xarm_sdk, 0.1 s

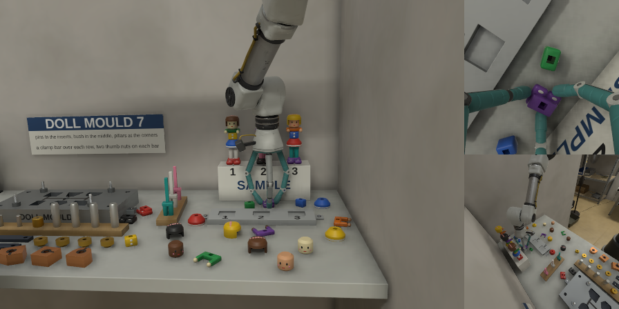R 403 -628 13, 8 -3 -100, 97 -22 9, 31, tips 0 -22 199, 20 11 199, -19 10 199. Base. Camera -541 -339 344, 96 -20 -20, -21 -98 -3
arm.set_servo_cartesian([403.3, -628.1, 13.0, 174.9, 0.4, 77.0])
arm.set_gripper_position(150)
arm.move_thumb(0.0, -21.5, 198.6)
arm.move_index(19.9, 10.8, 199.4)
arm.move_middle(-18.8, 9.8, 199.4)
base.move(0.0, 0.0, 0.0)

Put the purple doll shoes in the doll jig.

arm.set_servo_cartesian([400.8, -629.1, 27.2, 175.2, 0.8, 80.0])
arm.set_gripper_position(77)
arm.move_thumb(0.0, -17.2, 197.4)
arm.move_index(11.0, 7.6, 197.2)
arm.move_middle(-10.0, 5.3, 196.9)
base.move(0.1, 0.1, 0.0)
